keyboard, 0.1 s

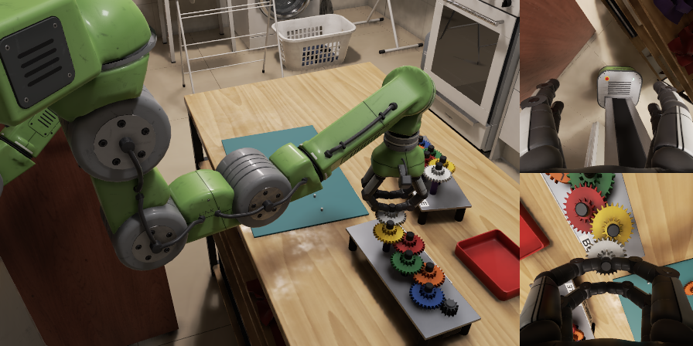R 233 645 727, 0 100 0, -100 0 5, 8, tips 18 -12 131, 18 12 131, -18 6 129, -18 -6 129. L -364 657 902, 0 100 0, 90 0 -44, 126, tips 18 74 147, 18 -74 147, -18 -74 147, -18 74 147. Base. Camera 762, -2 61 79, 100 4 0

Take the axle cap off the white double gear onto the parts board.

R> r1 x8
